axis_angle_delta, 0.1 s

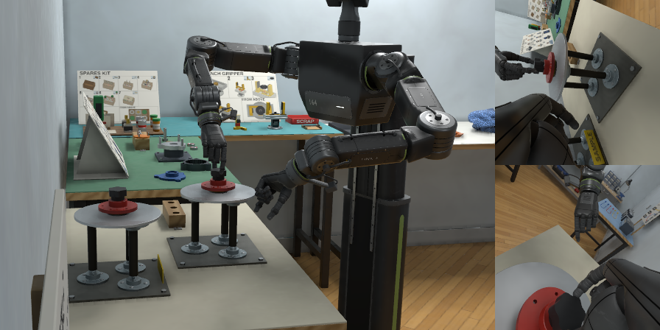R 514 -1 234, 0 1 -100, 36 93 1, 26, tips 9 13 104, 14 65 106, 5 38 52, -8 36 47, -18 35 43. L 559 253 181, 57 -10 -82, 18 98 0, 36, tips 12 -6 104, 13 -72 105, 5 -37 62, -8 -34 56, -18 -33 50. Base. Camera 1575 1510 649, -59 -78 -21, -80 60 2

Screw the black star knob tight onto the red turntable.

right position: 0.1 -0.8 2.4; rotation: -0.42 -0.91 0.00 2.5; gripper: 2.9; thumb: 0.0 -0.3 0.0; index: 0.0 0.2 0.0; middle: 0.0 0.0 0.0; ring: 0.0 0.0 0.0; little: 0.0 0.0 0.0
left position: 0.0 0.0 0.0; gripper: 3.5; thumb: 0.0 0.0 0.0; index: 0.0 0.0 0.0; middle: 0.0 0.0 0.0; ring: 0.0 0.0 -0.1; little: 0.0 0.0 0.0
base: 0.0 0.0 0.0
